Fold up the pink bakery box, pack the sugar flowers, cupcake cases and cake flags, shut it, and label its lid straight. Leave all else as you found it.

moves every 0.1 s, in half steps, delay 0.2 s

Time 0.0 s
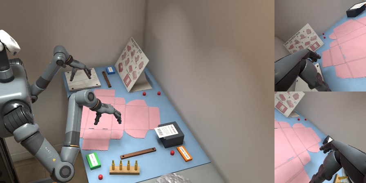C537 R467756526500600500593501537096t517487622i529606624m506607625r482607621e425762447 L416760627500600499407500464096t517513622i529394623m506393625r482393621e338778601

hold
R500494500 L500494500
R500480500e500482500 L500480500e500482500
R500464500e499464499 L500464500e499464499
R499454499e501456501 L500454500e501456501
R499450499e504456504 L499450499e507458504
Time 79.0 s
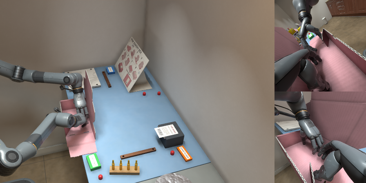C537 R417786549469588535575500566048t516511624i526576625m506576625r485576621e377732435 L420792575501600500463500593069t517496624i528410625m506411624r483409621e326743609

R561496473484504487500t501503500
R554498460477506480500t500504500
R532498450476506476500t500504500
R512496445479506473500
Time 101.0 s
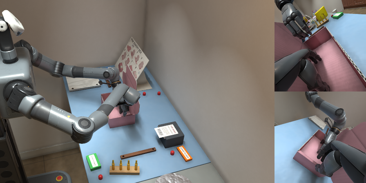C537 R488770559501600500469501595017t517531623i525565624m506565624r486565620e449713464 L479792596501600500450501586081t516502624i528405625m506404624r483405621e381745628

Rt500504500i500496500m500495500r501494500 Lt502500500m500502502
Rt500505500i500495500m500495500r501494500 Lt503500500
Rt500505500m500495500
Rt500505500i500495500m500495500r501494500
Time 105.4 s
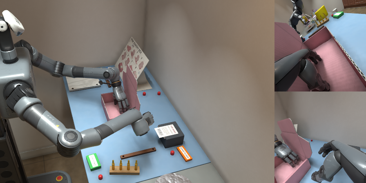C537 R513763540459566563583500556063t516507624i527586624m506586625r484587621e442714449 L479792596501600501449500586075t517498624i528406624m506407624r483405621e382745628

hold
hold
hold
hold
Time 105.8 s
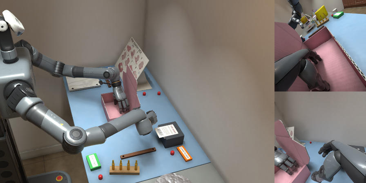C537 R515764543458564565584500554063t516507624i527586624m506586625r484587621e443715451 L479792596500600501449500586075t517498624i528406624m506407624r483405621e382745628

R506504506
R507504507
R507504507
hold
hold
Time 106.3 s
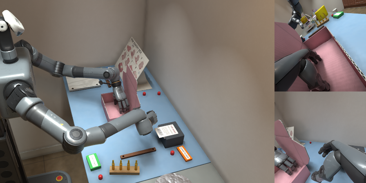C537 R516764543458564565584500554063t516507624i527586624m506586625r484587621e443715452 L479792596500600501449500586075t517498624i528406624m506407624r483405621e382745628

hold
R483510517500506500500
R465518533500510500500
R458522537500512500500
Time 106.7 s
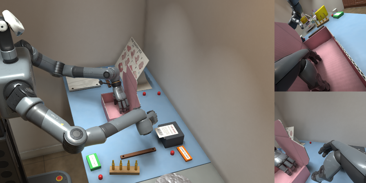C537 R516764544459564565584500554063t516507624i527586624m506586625r484587621e443715452 L479792596500600501449500586075t517498624i528406624m506407624r483405621e382745628

R458518531500512500500
R451510507
R442498485
R436490488e480456458
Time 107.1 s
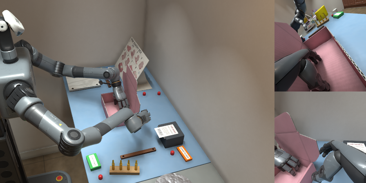C537 R505768550465564568589500547063t516507624i527586624m506586625r484587621e441713447 L479792596500600501449500586075t517498624i528406624m506407624r483405621e382745628

R439488505499500499500e490454473
R456494513497500492500i500497501e493474484
R469498520498498484500i500495501
R475500526498498482500
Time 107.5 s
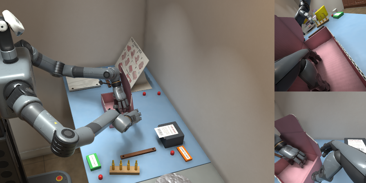C537 R493766548466565568589499545065t516507624i527590624m506586625r484587621e437704439 L479792596500600500449500586075t517498624i528406624m506407624r483405621e382745628

R476500530498498476500i499494500
R479502533497500469500
R483506537494504463500e451610510
R489510537496506462500
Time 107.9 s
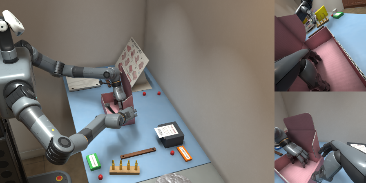C537 R487765552477571566587485546063t516507624i527586625m506586625r484587621e432712436 L479792596500600500449500586075t517498624i528406624m506407624r483405621e381745628

R496516538497508463500
R504520538497508463500
R510522538496510465500i500502500
R514522537496512465500
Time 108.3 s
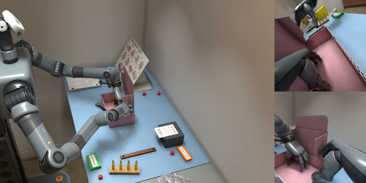C537 R485767561504576564581460543061t516507624i527582625m506586625r484587621e418740443 L479792596500600501449500586075t517498624i528406624m506407624r483405621e382745628

R520522537496512465500i500504500
R524522535497514466500
R520518525497510475500i500504500
hold
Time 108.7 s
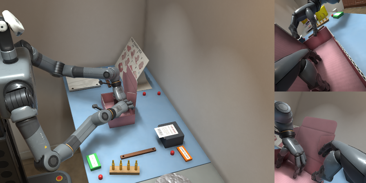C537 R489770568530573561571440537062t516507624i527585625m506586625r484587621e405757459 L479792596500600501449500586075t517498624i528406624m506407624r483405621e382745628

R503504497501498507500
R494496483502494524500m500501500
R490492473502490533500
R491490469502488535500
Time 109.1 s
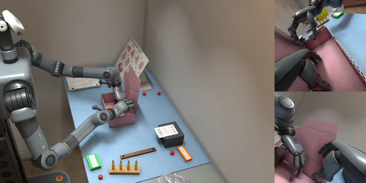C537 R489770568530573561571440537063t516507624i527586625m506586625r484587621e403759462 L479792596500600501449500586075t517498624i528406624m506407624r483405621e382745628

R497490469502490535500
R500488469500490537500
R505488469503492537500
R511488469503492537500
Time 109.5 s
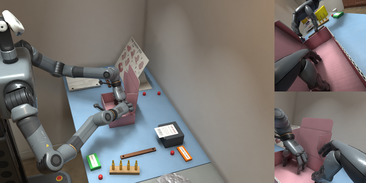C537 R486768561506577564581459542063t516507624i527586625m506586625r484587621e415745446 L479792596500600501449500586075t517498624i528406624m506407624r483405621e381745628

R515494470503494537500
R520498472503494537500e558378484
R520502480503496531500i500499500e554384497
R518500487502500521500e538416507
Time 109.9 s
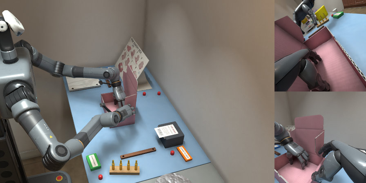C537 R486766554482573566587480546063t516507624i527587625m506586625r484587621e427724437 L479792596500600501449500586075t517498624i528406624m506407624r483405621e382745628

R514502491500500514500e526440508
R506504506503496514500
R499508513503494514500
R516502496500500511500e540398545 Le496504496
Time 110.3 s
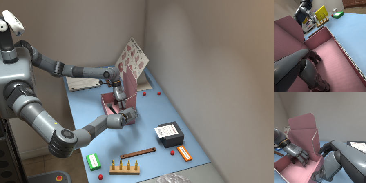C537 R489765551470568567588493546063t516507624i527586625m506586625r484587621e436704437 L479792596500600501449500586075t517498624i528406624m506407624r483405621e382745628

R523498483499504507500e524418532
R514498489497502503500e507464513
Re503492506
hold
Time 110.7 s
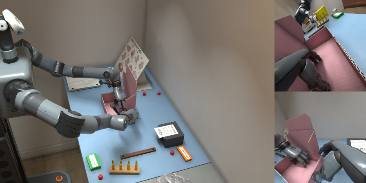C537 R491765549466565568589498546063t516507624i527586625m506586625r484587621e443685445 L479792596500600501449500586075t517498624i528406624m506407624r483405621e382745628

R504502504
Rt500498500i500502500m500502500r500501500 Lm500498501
R489502506496496499500t500495500i500505500m500505500r500505500e487530479 L496518507i500499500
R482498499490496490500 L496506507t500505499i500497500m500496501r500498500
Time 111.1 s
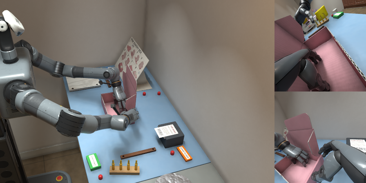C537 R491765549465565568588499547063t516507624i527586625m506587625r484587621e443685445 L479792596500600501449500586075t517498624i528406624m506407624r483405621e382745628

R482496490486500483500 L496496504t500507499i500496500m500495501r500497500
R474490486483498480500 L496470499t500497500i499506501m500506501r500505500
R465488485480496477500 L496430490500502500500t500495500i499506500m500507500r501509500
R457486486477494475500 L493400487m500510500r501510500
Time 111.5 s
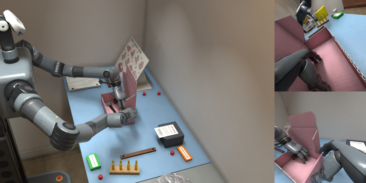C537 R487765548470573561587496549072t516502624i528591625m506591625r483592621e437695438 L478791597499600500449500586084t517503623i528403624m506403625r483403621e381745629

R455488486477492475500 L491394486500502500500t500496500i500503500m500505500r500505500
R456488488477492475500 L489404497497498503500t500496500i500504500m500504500r500502500
R456490493477492475500 L482424524492486506500t500494500m500501500r500501500
R458492503477490475500 L475448551487478510500t500481499i499511500m500505499
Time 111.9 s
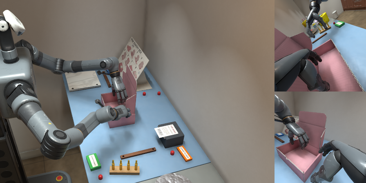C537 R478762544483587546583488554073t516502624i528591625m506591625r483592621e430699431 L476770594500600500450500587068t517496624i527410625m506413625r484413621e382742632

R459494519477486478500 L474472569485474513500t500499500i500501500m500501500
R465498538477482480500 L474490578483470514500
R472500562479478485500 L472496579483468514500m500498500
R475502579479474487500 L474494578483470514500
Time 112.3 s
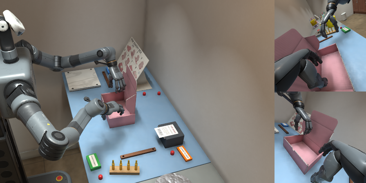C537 R470761545496596529576484563073t516502624i528591625m506591625r483592621e429699430 L471760605493599490436503577054t517487624i527417625m506416624r484414621e378740637

R478504585479474487500e566516582 L474494575485470516500m500499500
R486508585479474490500 L471496578486470514500
R502514583480472494500 L471494578485470513500
R526522579484470499500 L475494571483470514500
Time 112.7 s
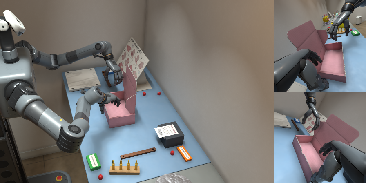C537 R465762562502599513560488579073t516502624i528591625m506591625r483592621e441704444 L465759622486596476419503559062t517493624i527414625m506414624r484414621e370740641

R550532572486468503500 L483498559482470513500
R553532552490476504500 L493502550480470509500
R531516525496488501500 L502506538480470506500
L509508525479472504500
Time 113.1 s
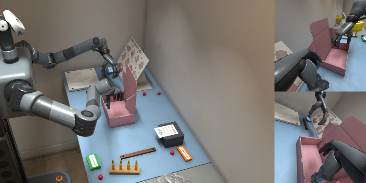C537 R472767578500600501541499591073t516502624i528591625m506591625r483592621e452703464 L461758636485590460408502538063t517493624i527414625m506414624r484414621e364740644

L510508518479472504500
L511510517477470503500
L516510515479470502500
L520512517479472502500
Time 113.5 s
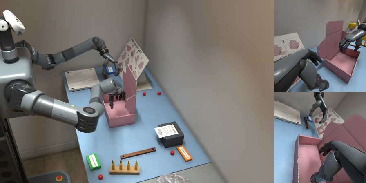C537 R474769579500600500538500593073t516502624i528591625m506591625r483592621e453703469 L463760642494580441401503513063t517493624i527414625m506414625r484414621e362742642

L523514517477472503500
L535516510477474503500
L558516498480480500500
L561514493486488500500
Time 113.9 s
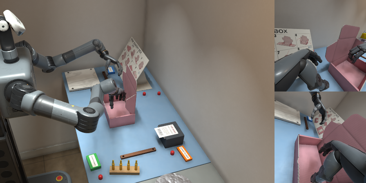C537 R474769579500600500538500593073t516502624i528591625m506591625r483592621e453703469 L468762644505570429400501494063t517493624i527414625m506414625r484414621e362745640

L535510496
hold
hold
hold
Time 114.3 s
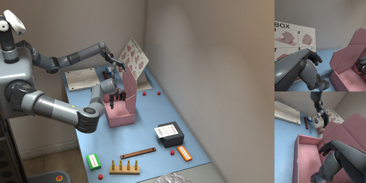C537 R475769579500600500538500592073t516502624i528591625m506591625r483592621e453703469 L478764643510564424401499487063t517493624i527414625m506414625r484414621e370744637

hold
hold
R499498499
R497498497
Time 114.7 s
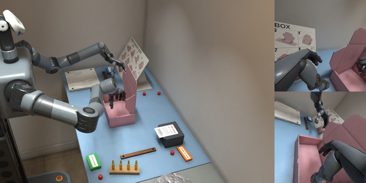C537 R474769579500600500538500593073t516502624i528591625m506591625r483592621e453703469 L478764643510564424401500487063t517493624i527414625m506414625r484414621e370744637

R497498497
hold
hold
R500500500
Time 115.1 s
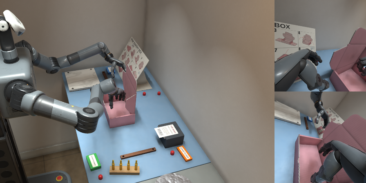C537 R474768579500600500538500593073t516502624i528591625m506591625r483592621e453703468 L478764643510564424401500487063t517493624i527414625m506414625r484414621e370744637

R501514501
R504540501 L501498501
R507560501 L501498501500502500500
R509566503
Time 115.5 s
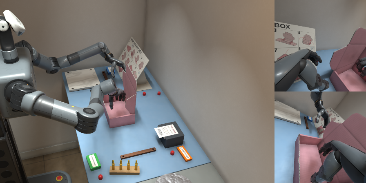C537 R474772579500600500538500592073t516502624i528591625m506591625r483592621e453705469 L478764644510564424401500487063t517493624i527414625m506414625r484414621e370744637

R509564503500502500500e494532514
R504560501e494528511
R501550501
R500542500
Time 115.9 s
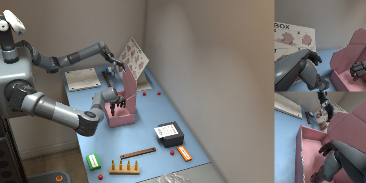C537 R476784580500600500539500592073t516502624i528591625m506591625r483592621e452710471 L478764644509564424401500488063t517493624i527414625m506414625r484414621e370744638

R500534500 L504504487
R500532497 L511512463
R500524497 L515518445
R499524496 L519520440
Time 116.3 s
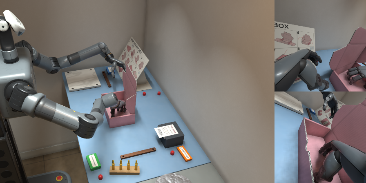C537 R476793580500600500539500592073t516501624i528591625m506590624r483592621e451716474 L479765640509564424401500488063t517493624i527414625m506414625r484414621e370745636

Rt501502500m500502501 L503514455
Rm500503501 L469504478
Ri500501500 L446494486
Rt501503500 L445488476
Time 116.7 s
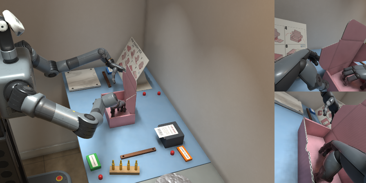C537 R476793580500600500539500592073t516501623i528591625m506590624r483592621e451716474 L479767630509565424401500488063t517493624i527414625m506414625r484414621e369748633

Rm500504501 L457488463504500496500
L476494459511500489500i500504500
Rt502504501m500505501 L488498458515502482500i499505500
L496498462520502477500i499506500
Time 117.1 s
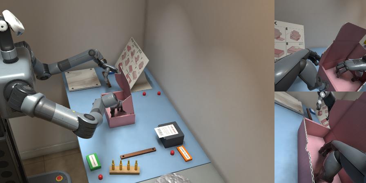C537 R476793580501600500539499592073t516500623i528591625m506590624r483592621e451716474 L468765625512566426401503486065t517493624i528410625m506414625r484414621e356753631

Rt502505501 L501502462522500477500
Ri500502500m500506502 L508506463524498476500i499505500
L513510465522498474500
Rt502505501 L518514467522496474500
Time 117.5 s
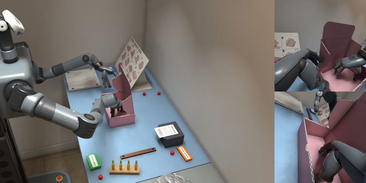C537 R476793580501600500539500592073t516501623i528591625m506590624r483592621e451716474 L466765618525574438403521487062t517493624i527415624m506414625r484414621e348757626

Ri500499500m500506501 L524518470522494474500i500500501
Rt503505501 L527518473524494476500i500499501
Rm500507501 L530518479522492477500i500498501
L532520481521490476500i500497500
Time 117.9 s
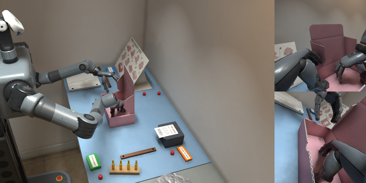C537 R476793580501600500539499592073t516501624i528592625m506590625r483592621e451716474 L470767611542577452410542488061t517493624i527418625m506414625r484414621e343761618

L538520484518490476500i500496500
L544516490517490477500
L540512494514492483500i500497499
Rm500507501 Li500497499
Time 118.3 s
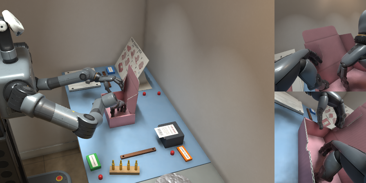C537 R476792580501600500538500592073t516502624i528591625m506591625r483592621e451716474 L478770608561572469422562489062t517493624i527415625m506415624r484414621e344764608

Rt503505500 L500502503497502506500i500499500
L477496509487508518500m500497500
L466492514482512524500i500501500
L468490519478512528500m500499500
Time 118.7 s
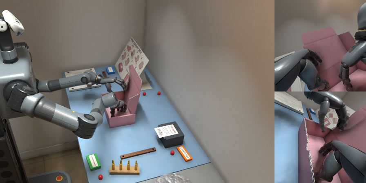C537 R476792580501600500539500592072t517503624i528591625m506591625r483592621e451716474 L479770607562573469422562490063t517493624i527413625m506415624r484414621e345765606

L475488526475512528500
Rt503504501 L480488528475510528500m500501500
L485488533475510528500i500498500e516482541
L489488537475508528500
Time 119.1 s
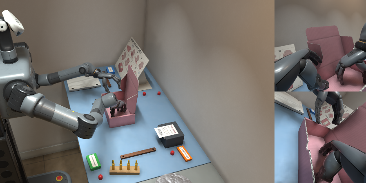C537 R476793580501600500538499592073t517503623i528591625m506592625r483592621e451716474 L470767611543577452410543488062t517493624i527415625m506413624r484414621e343762616

L495492537475506528500
L499498538475504528500
Rt502503500m500506500 L503500540475504526500
L509502540473502527500
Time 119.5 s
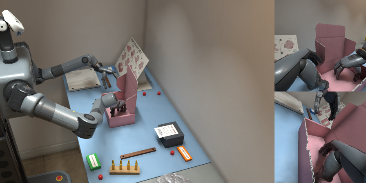C537 R476792580501600500538500592072t517503624i528591625m506592625r483592621e451716474 L467765617524573436403520488063t517493624i527414625m506414624r484414621e347758625

L510504530479502521500
L507504516
hold
Rt502504501m500506501
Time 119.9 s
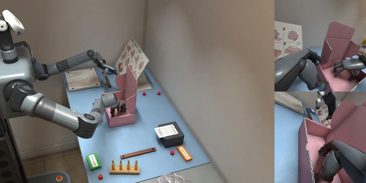C537 R476793580501600500539500592073t517502623i528591625m506592624r483592621e451716474 L467764624510565424401502488063t517493624i527414625m506414624r484414621e355753631

hold
hold
Rm500505501 L506504503
L507506504
L507508504
